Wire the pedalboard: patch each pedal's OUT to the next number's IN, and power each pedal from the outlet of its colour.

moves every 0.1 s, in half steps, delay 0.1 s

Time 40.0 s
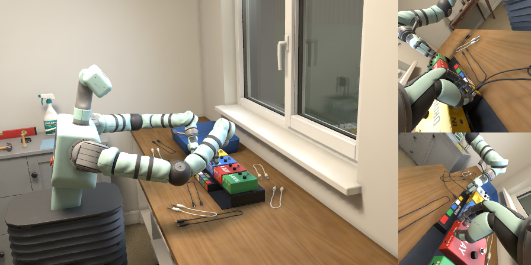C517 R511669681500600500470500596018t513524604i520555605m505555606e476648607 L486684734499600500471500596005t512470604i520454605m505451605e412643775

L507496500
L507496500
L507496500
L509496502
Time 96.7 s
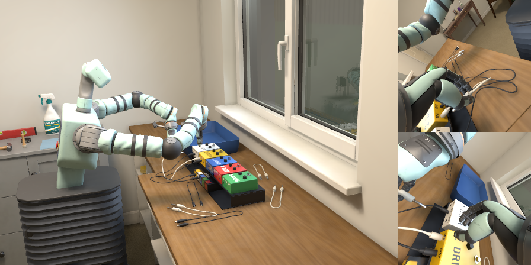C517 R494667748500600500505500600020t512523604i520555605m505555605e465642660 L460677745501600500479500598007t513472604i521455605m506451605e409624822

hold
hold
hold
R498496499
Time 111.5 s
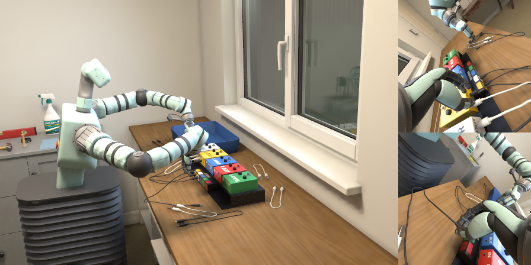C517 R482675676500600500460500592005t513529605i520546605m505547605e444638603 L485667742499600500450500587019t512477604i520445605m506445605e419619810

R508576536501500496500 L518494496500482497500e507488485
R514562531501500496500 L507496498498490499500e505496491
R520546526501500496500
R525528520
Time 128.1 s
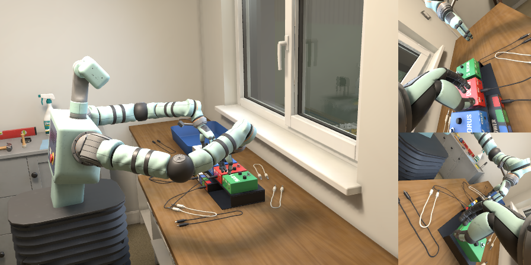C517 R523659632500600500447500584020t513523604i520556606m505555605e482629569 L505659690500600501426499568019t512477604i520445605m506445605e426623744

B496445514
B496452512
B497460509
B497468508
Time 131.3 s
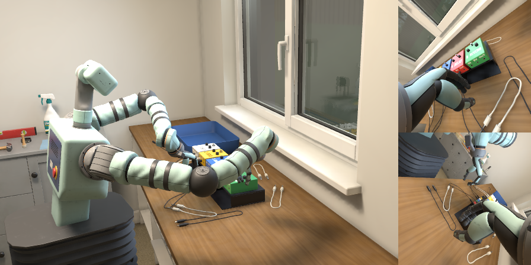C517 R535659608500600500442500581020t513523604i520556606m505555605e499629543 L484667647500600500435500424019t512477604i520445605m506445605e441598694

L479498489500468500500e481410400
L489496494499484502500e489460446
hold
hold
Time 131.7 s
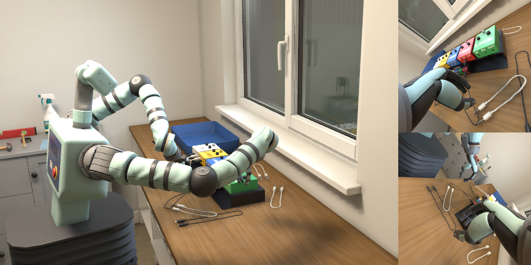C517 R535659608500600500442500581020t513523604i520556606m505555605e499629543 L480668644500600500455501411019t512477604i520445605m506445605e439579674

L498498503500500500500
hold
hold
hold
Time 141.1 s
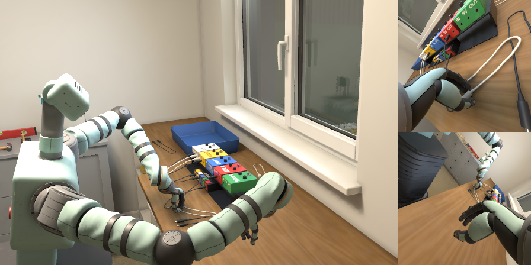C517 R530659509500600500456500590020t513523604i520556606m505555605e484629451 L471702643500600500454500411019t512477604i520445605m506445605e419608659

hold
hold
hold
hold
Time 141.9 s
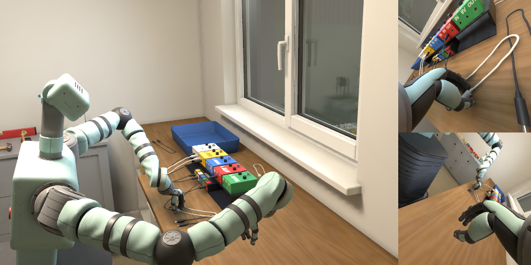C517 R530659509500600500456500590020t513523604i520556606m505555605e484629451 L471702643500600500454500411019t512477604i520445605m506445605e419608659

Lt500496500i500504500m500504500
Lt500496500i500504500m500504500
Lt500496500i500504500m500504500
Lt500501500i500504500m500499500
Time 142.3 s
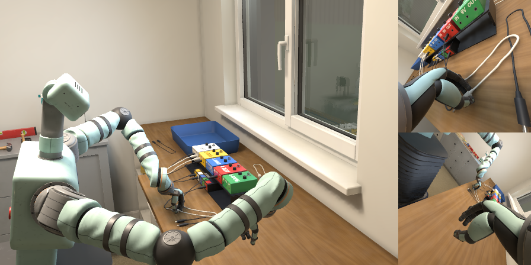C517 R530659509500600500456500590020t513523604i520556606m505555605e484629451 L471702643500600500454500411012t512473604i520449605m506449605e419608659

Li500504500m500499500
Lt500496499i500501500m500502499
Lt501488497i499503499m499506498
Lt502486496i499503498m499507498
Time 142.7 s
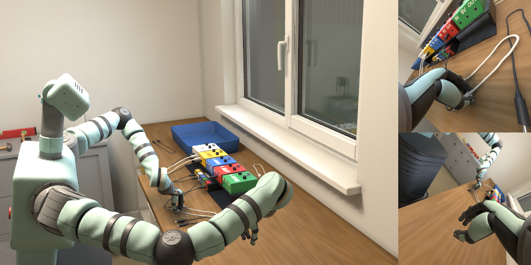C517 R530659509500600500456500590020t513523604i520556606m505555605e484629451 L471702643500600500454500411011t512474604i520452605m506449605e419608659

L498484499t501490497m499505498
L498462499t501489497i499505498m500506498
L497434500500504500500t501487496i499506498m500507497
L499410502501512498500
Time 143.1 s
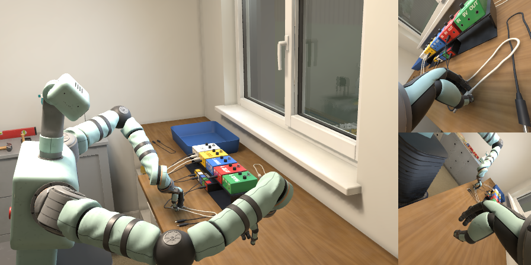C517 R530659509500600500456500590020t513523604i520556606m505555605e484629451 L471699643500600500453500411008t513471604i520452605m505450605e417606660

L497396500501518498500t501485495i499507498m499508497
L497390500500520500500t502484494i498508497m499509496e447448507
L498388499499520502500t502482493i498509497m499510496e442448506
L498390499499520502500t502481493e445458503
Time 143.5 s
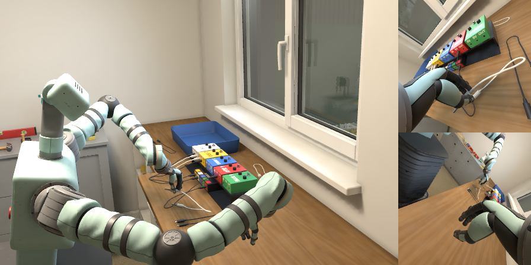C517 R530659509500600500456500590020t513523604i520556606m505555605e484629451 L471677643501600500443501418007t513471604i520452605m505450605e406595662

L500390500500520500500
L500388500500520500500
L498388499500520500500
L501390496500520500500
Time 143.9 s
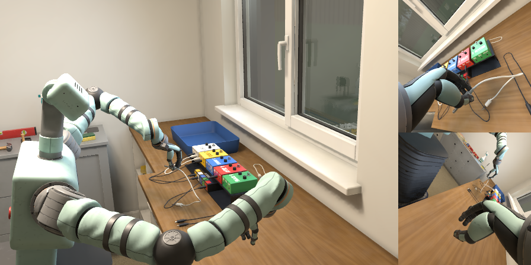C517 R530659509500600500456500590020t513523604i520556606m505555605e484629451 L471653643500600500431500427007t513470604i520452605m505450606e392587663

L507394488500522500500
L514400475500522500500
L523412460500520500500
L533426447500518500500e540462475
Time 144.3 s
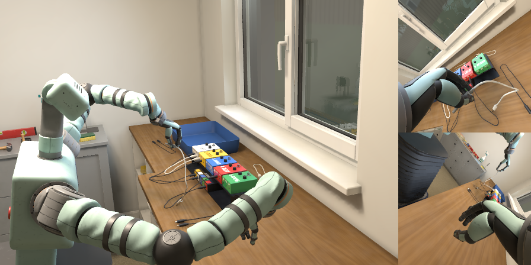C517 R530659509500600500456500590020t513523604i520556606m505555605e484629451 L473630640500600499420500440007t513470604i520452605m505450606e387582662

L542442436500518500500e552460469
L545460429501516498500
L545474426501512498500
L546484427498510499500
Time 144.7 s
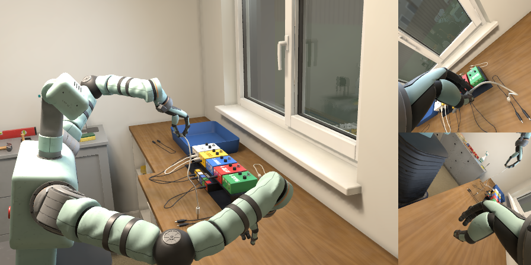C517 R530659509500600500456500590020t513523604i520556606m505555605e484629451 L482618627500600500413500451007t513470604i520452605m505450606e397574656

L547490425498510499500
L545492426498510499500
L545492426498508499500
L545492426500508497500
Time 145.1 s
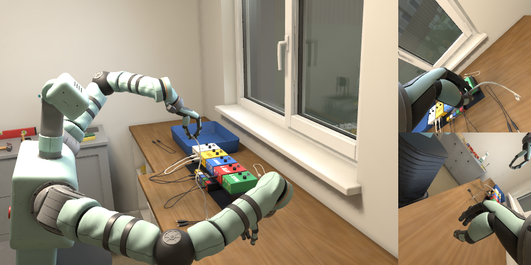C517 R530659509500600500456500590020t513523604i520556606m505555605e484629451 L494616609500600500409499458007t513470604i520452605m505450606e415570644

L546492427501510498500
L546492427500510500500
L534494443498508499500
L514496475
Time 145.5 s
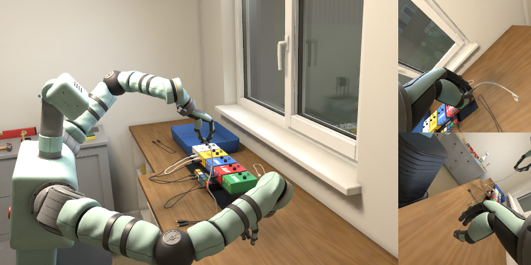C517 R530659509500600500456500590020t513523604i520556606m505555605e484629451 L505614592499600500406499465007t513470604i520452605m505450606e426569633

hold
hold
hold
hold
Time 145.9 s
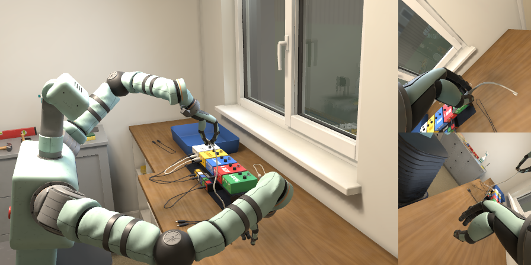C517 R530659509500600500456500590020t513523604i520556606m505555605e484629451 L506614591500600500406500466007t513470604i520452605m505450606e426569633

hold
R498498499
hold
hold
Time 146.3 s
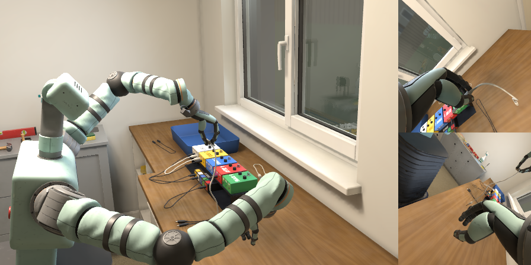C517 R530659509500600500456500590020t513523604i520556606m505555605e484629451 L506614591500600500406500466007t513470604i520452605m505450606e426569633

hold
hold
hold
hold
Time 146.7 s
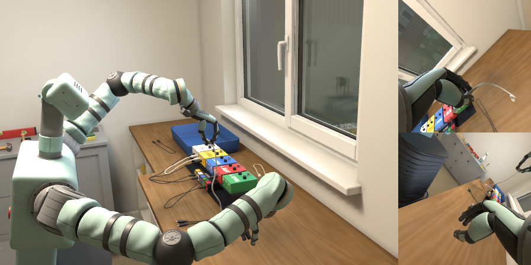C517 R530659509500600500456500590020t513523604i520556606m505555605e484629451 L506614591500600500406500466007t513470604i520452605m505450606e426569633

L507512498500502500500
R496496505500502500500 L512528497500504500500
R494500518500514500500 L502542524498504499500
R489502534500530500500 L484550553e484524543
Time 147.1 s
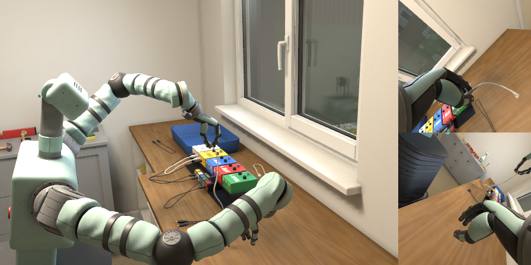C517 R530659509500600500456500590020t513523604i520556606m505555605e484629451 L508618590500600500406500467007t513470604i520452605m505450606e428571632

R483502552500546500500 L474554566
R480502563500556500500 L473554568
R478506564501560498500 L476556564
R479506567501560498500 L478560561
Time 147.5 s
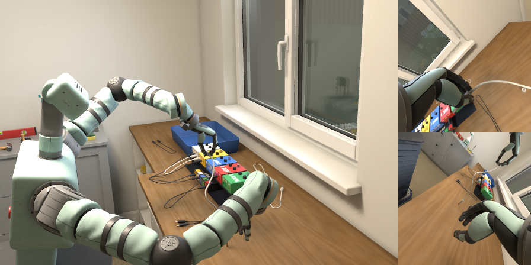C517 R528660519500600499487501599020t513523604i520556606m505555605e482631448 L504630603501600499405500468007t513470604i520452605m505450606e423577643

R480506568500562500500 L479564557
R480506568502562501500 L480564555
R479506570503562500500 L481568551502500501500
R477506569501562498500 L483572545
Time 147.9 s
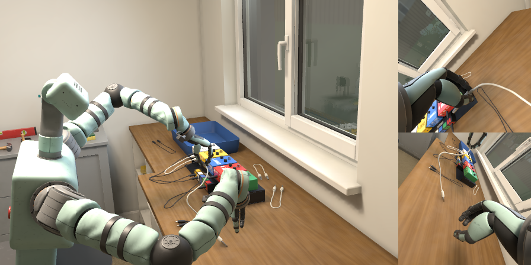C517 R524662534499600499533501595020t513523604i520556606m505555605e482631449 L500644616500600499405500468007t513470604i520452605m505450606e417584652

R479506567501562498500e524504557 L485574539
R479506567501562498500 L486576535e497538518
R480506568500562500500 L486578532e496538515
R482504567500562500500 L486578532e500538513
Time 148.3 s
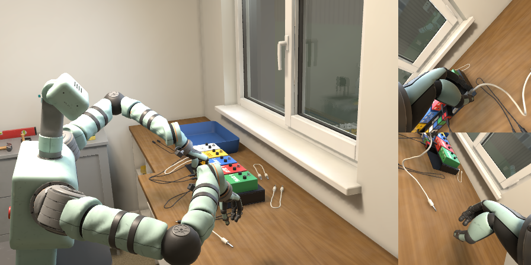C517 R519665549500600499572500569020t513523604i520556606m505555605e487631461 L497661625500600500405500468007t513470604i520452605m505450606e415593657

R479506567502562501500 L485578536
R479506573503560500500 L484570543
R482514582501554498500 L479554557
R485518595501544498500 L475536569
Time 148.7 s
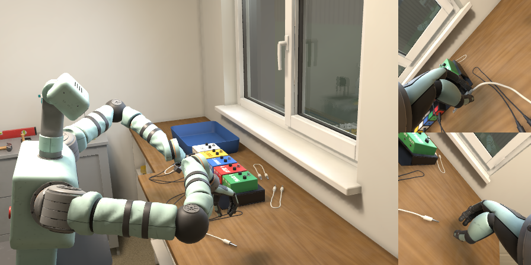C517 R516667565499600500595501530020t513523604i520556606m505555605e491629482 L494679633500600500405499468007t513470604i520452605m505450606e414601661

R490524601500528500500 L471520576
R496530598500512500500 L471506576
R494542586 L476498564e470494510
R492550572 L482496547
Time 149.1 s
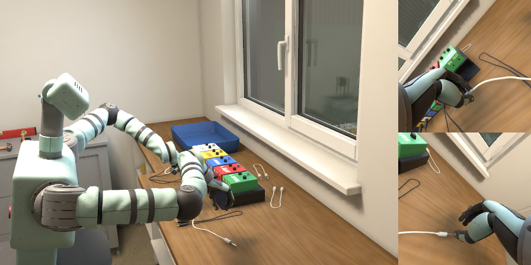C517 R514672586500600499600500508020t513523604i520556606m505555605e487629509 L488685650500600499405500468007t513470604i520452605m505450606e404604665

R491548551 L492496524
R491538528
R494520511
hold
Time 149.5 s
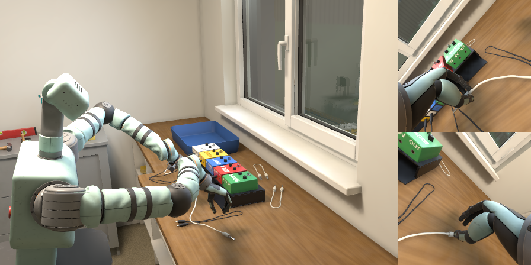C517 R512683599500600499600500508020t513523604i520556606m505555605e480634522 L486685657500600499405500468007t513470604i520452605m505450606e401603666

hold
hold
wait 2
L498496496
R499496494 L498496493
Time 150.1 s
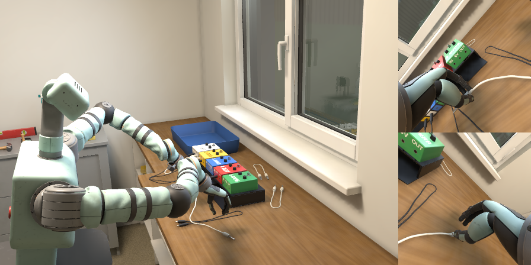C517 R512684599500600500600500508020t513523604i520556606m505555605e479635522 L486685657500600500405500468007t513470604i520452605m505450606e401603666

hold
hold
hold
R500500500500488500500
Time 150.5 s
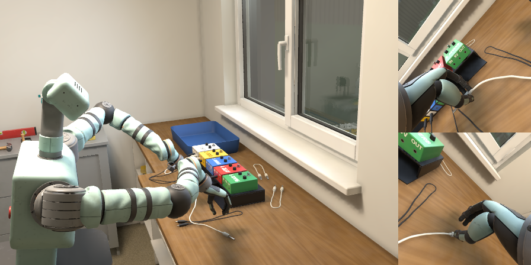C517 R512684599500600500600500508020t513523604i520556606m505555605e479635522 L486685656500600500405500468007t513470604i520452605m505450606e401603666

R499502504501472498500
R499504504501460498500 L500496497
R500506507500450500500
R500508507502448501500
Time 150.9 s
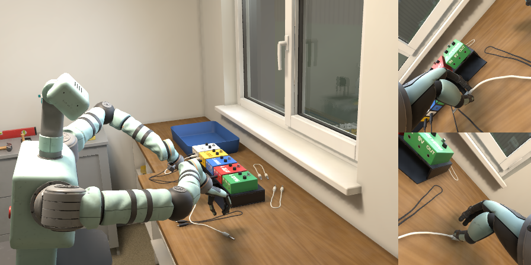C517 R512685600500600500597500526020t513523604i520556606m505555605e481636519 L486685656500600500405500468007t513470604i520452605m505450606e401603666

R498508509502452501500
R501504506501462498500
R500502503501472498500
R498498499502486501500
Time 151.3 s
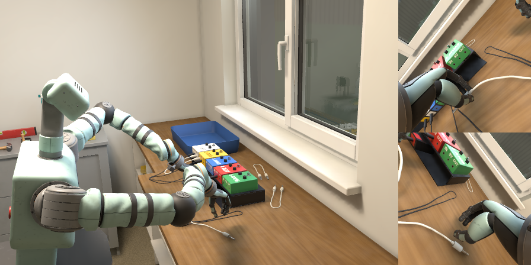C517 R513687603501600500580499560020t513523604i520556606m505555605e483637514 L486685656500600500405500468007t513470604i520452605m505450606e401603666

hold
hold
R498498499500500500500
hold
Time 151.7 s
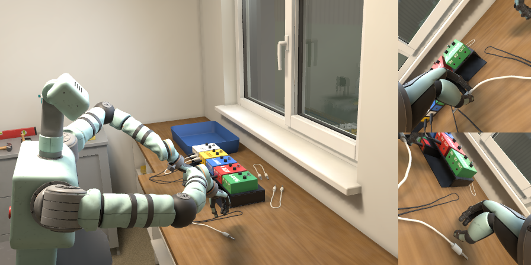C517 R512687603500600500578500563020t513523604i520556606m505555605e483637513 L486685656500600500405500468007t513470604i520452605m505450606e401603666

hold
R502508484
R507522468e507508478
R510534457
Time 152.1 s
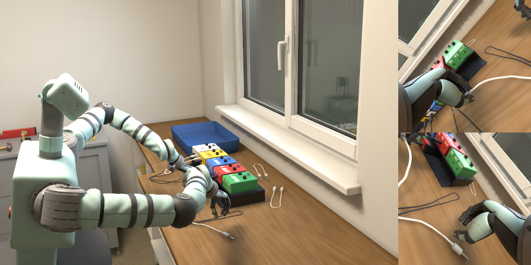C517 R513689602500600500578500563020t513523604i520556606m505555605e483638513 L486685657500600499405500468007t513470604i520452605m505450606e401603666

R513540454500502500500
R509540469
R503536487
R499526494
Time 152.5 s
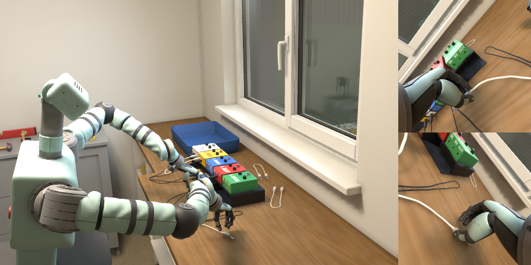C517 R515697594500600500578500562020t513523604i520556606m505555605e485642506 L486685656500600500405500468007t513470604i520452605m505450606e401603666

R497518498
hold
hold
hold
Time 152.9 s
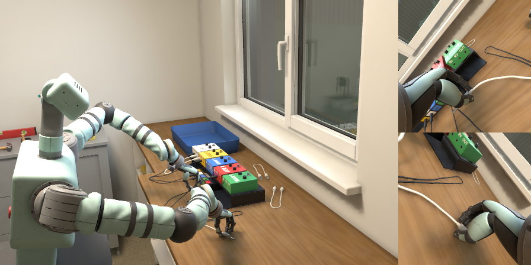C517 R516702594500600500578500562020t513523604i520556606m505555605e484645506 L486685656500600500405500468007t513470604i520452605m505450606e401603666

Rt500504500i500494500m500495500
hold
Ri500493500m500495500
Rt500504500i500493499m500495499
Ri500493499m500499499
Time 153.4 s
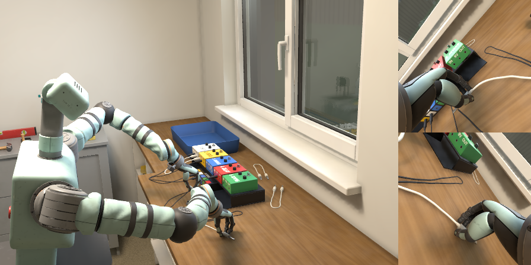C517 R516702594500600500578500562012t513526604i520551606m505551606e484645506 L486685656500600500405500468007t513470604i520452605m505450606e401603666

Rt500499500i500493499
Rt500503499i499499499m500498499
Rt501510497i498495498m500494498
Rt502518494i498493497m500491497
